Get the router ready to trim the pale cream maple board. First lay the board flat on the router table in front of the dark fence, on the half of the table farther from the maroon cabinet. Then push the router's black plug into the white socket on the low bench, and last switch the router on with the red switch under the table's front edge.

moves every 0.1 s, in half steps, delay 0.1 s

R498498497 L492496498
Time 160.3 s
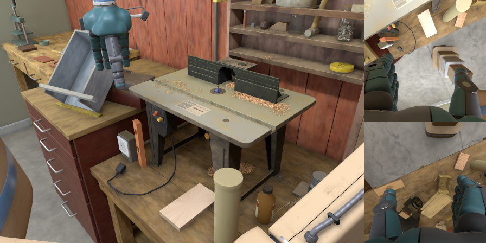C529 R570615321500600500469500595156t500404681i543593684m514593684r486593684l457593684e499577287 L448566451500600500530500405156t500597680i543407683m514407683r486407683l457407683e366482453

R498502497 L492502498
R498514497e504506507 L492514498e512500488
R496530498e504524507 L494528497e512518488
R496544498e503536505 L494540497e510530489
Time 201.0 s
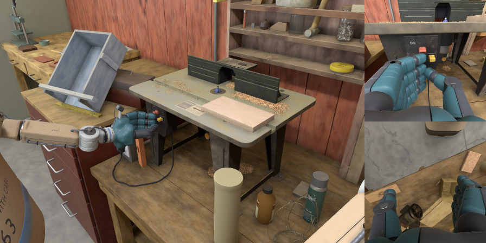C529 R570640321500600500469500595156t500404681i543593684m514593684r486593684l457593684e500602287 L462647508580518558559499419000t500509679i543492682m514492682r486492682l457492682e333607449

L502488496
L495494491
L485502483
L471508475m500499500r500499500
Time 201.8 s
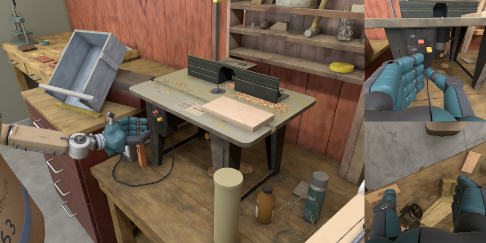C529 R570640321500600500469500595156t500404681i543593684m514593684r486593684l457593684e500602287 L452650499580517558559500419012t500518680i543481683m514481683r486481683l457481683e325606442

L477500477
L484498484
hold
L495498496
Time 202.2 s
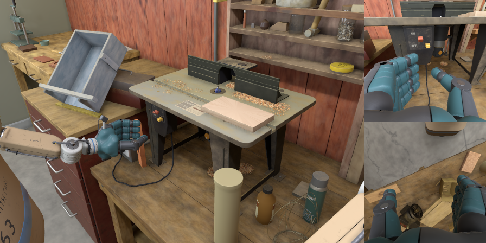C529 R570640321499600500469500595156t500404681i543593684m514593684r486593684l457593684e500602287 L449651496580517558559500419034t500531680i543471683m514471683r486471683l457471683e322605440

hold
hold
hold
hold
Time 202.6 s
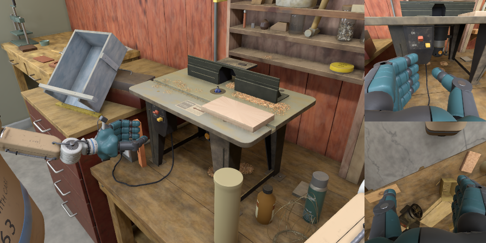C529 R570640321500600500469500595156t500404681i543593684m514593684r486593684l457593684e500602287 L449651495580517558559500419035t500532680i543471683m514471683r486471683l457471683e321605440

hold
hold
hold
hold
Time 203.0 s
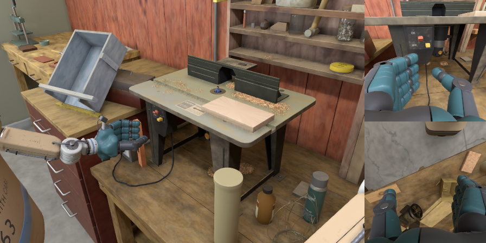C529 R570640321500600500469500595156t500404681i543593684m514593684r486593684l457593684e500602287 L449651496580517558559500419035t500532680i543471683m514471683r486471683l457471683e321605440

hold
hold
hold
hold
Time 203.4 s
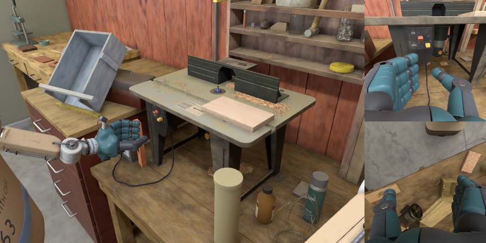C529 R570640321500600500469500595156t500404681i543593684m514593684r486593684l457593684e500602287 L449651496580517558559500419035t500532680i543471683m514471683r486471683l457471683e321605440

hold
hold
hold
hold
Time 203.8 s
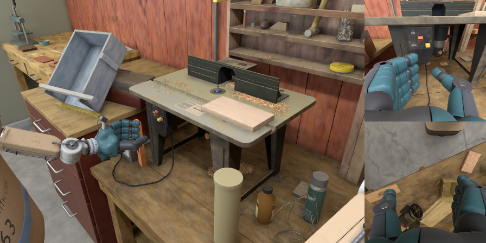C529 R570640321500600500469500595156t500404681i543593684m514593684r486593684l457593684e500602287 L449651496580517558559500419035t500532680i543471683m514471683r486471683l457471683e321605440

hold
hold
hold
hold
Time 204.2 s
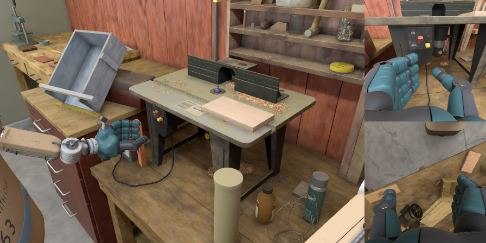C529 R570640321500600500469500595156t500404681i543593684m514593684r486593684l457593684e500602287 L449651496580517558559500419035t500532680i543471683m514471683r486471683l457471683e321605440

hold
hold
hold
hold
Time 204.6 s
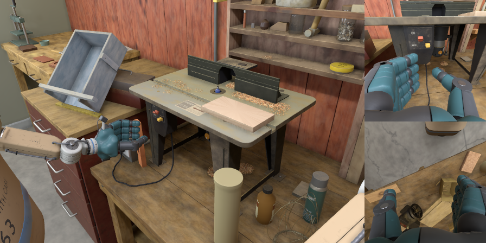C529 R570640321500600500469500595156t500404681i543593684m514593684r486593684l457593684e500602287 L449651496580517558559500419035t500532680i543471683m514471683r486471683l457471683e321605440

hold
hold
hold
hold
